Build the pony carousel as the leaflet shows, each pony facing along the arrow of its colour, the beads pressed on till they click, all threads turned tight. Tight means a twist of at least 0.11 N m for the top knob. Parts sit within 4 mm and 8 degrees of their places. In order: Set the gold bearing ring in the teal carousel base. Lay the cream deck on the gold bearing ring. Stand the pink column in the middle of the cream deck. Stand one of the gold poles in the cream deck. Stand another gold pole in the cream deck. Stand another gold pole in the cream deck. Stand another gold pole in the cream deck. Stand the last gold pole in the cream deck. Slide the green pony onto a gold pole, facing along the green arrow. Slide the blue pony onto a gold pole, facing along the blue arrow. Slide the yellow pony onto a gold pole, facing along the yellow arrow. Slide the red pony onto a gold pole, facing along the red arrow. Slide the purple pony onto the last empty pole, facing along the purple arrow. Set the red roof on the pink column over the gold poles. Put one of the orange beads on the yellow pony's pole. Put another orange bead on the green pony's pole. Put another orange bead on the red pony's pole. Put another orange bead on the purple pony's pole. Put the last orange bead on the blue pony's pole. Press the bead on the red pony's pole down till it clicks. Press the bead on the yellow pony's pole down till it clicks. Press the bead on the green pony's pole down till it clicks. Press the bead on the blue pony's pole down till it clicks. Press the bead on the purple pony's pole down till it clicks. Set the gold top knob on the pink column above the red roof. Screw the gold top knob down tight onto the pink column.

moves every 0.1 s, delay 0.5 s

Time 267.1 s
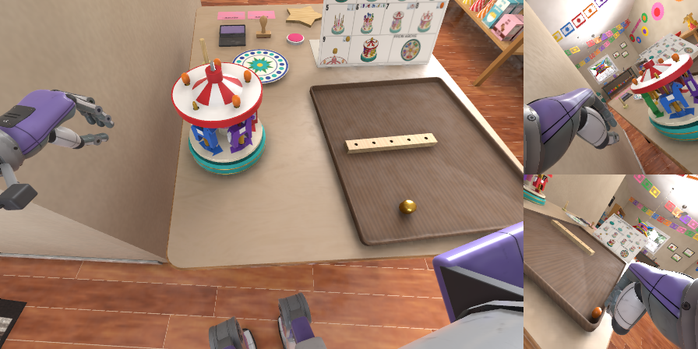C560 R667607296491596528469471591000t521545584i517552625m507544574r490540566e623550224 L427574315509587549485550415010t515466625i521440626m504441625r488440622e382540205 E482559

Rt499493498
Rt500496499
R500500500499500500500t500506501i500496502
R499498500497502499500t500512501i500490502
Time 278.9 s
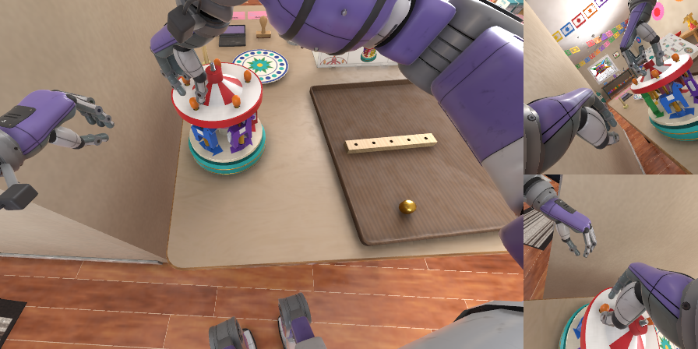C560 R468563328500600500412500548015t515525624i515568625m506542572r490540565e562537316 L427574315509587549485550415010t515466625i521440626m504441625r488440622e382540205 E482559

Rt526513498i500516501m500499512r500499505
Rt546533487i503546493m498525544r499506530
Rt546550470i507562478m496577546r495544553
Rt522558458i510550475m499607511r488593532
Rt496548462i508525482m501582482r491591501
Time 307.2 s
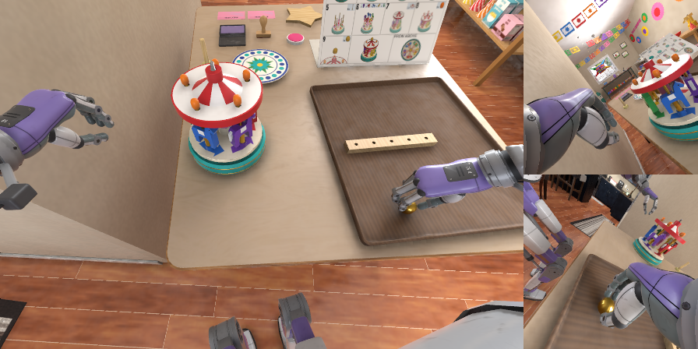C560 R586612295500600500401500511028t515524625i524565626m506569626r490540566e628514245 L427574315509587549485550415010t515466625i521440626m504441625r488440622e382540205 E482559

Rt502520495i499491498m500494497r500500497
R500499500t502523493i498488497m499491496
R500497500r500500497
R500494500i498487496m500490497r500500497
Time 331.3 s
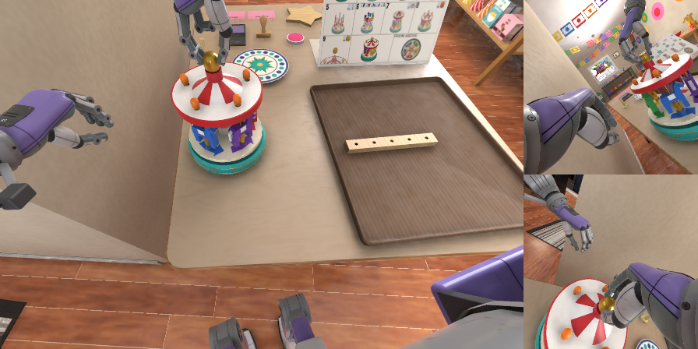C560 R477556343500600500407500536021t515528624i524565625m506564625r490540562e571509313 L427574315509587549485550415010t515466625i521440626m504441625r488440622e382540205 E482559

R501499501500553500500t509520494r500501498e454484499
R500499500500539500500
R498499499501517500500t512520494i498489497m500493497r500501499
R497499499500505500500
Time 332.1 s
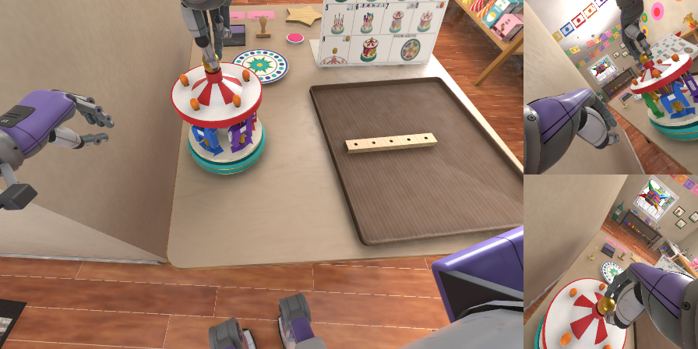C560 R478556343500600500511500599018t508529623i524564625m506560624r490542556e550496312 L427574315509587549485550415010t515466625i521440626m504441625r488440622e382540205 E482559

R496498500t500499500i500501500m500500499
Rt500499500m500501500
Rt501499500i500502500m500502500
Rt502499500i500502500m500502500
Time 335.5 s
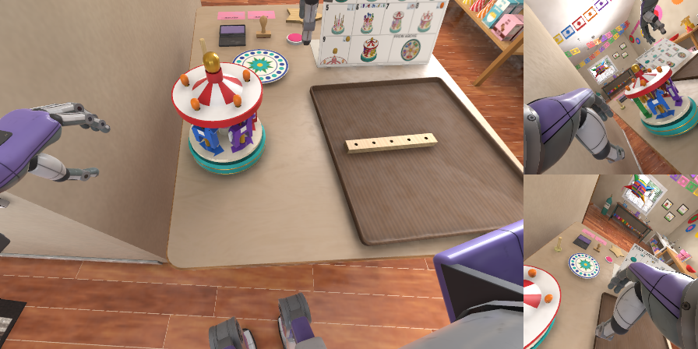C560 R520545349500600500512500599070t515504625i524589626m506589625r490540566e590501303 L432570300509587549485550415060t514491625i521416626m504416625r487415622e382532194 E482559

done
